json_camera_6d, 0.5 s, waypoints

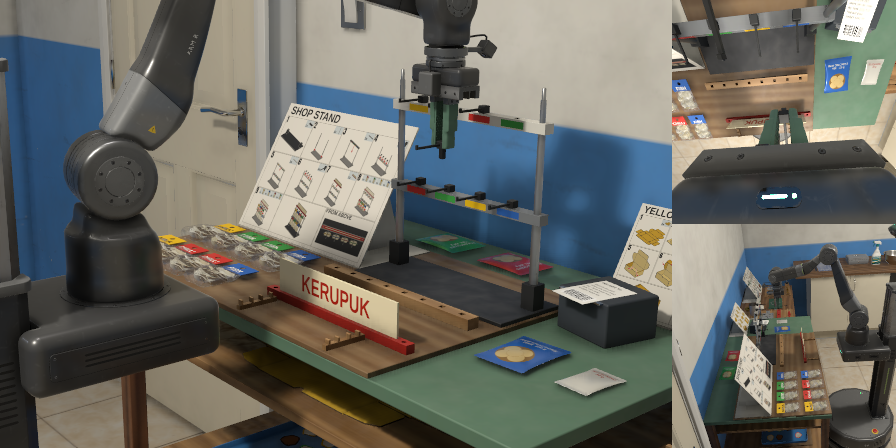R 175 -137 1694, -1 97 26, 63 20 -75, 14. Base. Camera 617, 1 -97 -26
{"arm": {"position": [0.175, -0.137, 1.694], "rotation": [0.778, -0.157, 0.608, 0.628, 0.204, -0.751], "gripper": 0.014}, "base": [0.000, 0.000, 0.000]}

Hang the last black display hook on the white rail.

{"arm": {"position": [0.265, -0.205, 1.718], "rotation": [0.779, -0.155, 0.608, 0.628, 0.202, -0.752], "gripper": 0.000}, "base": [0.000, 0.000, 0.000]}
